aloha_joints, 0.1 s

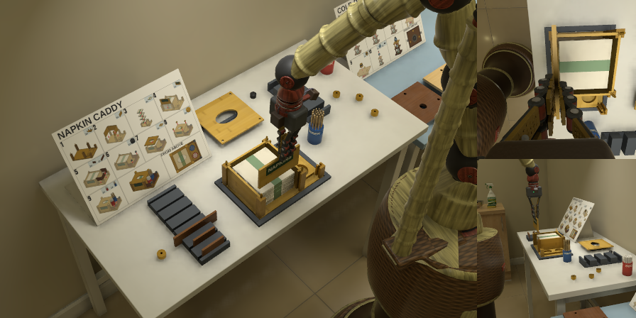R joints -45 18 -2 128 0 36 -62, 350 325 228, 1 1 -100, 95 30 1, 5. Torso joints 285. Base. Camera -621 863 1447, 61 -25 -75, -38 -92 0
[-0.793, 0.308, -0.033, 2.227, 0.003, 0.624, -1.082, 0.04, 0.285, 0.000, 0.000, 0.000]

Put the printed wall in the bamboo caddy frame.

[-0.777, 0.317, -0.016, 2.245, -0.009, 0.594, -1.088, 0.00, 0.287, 0.000, 0.000, 0.000]
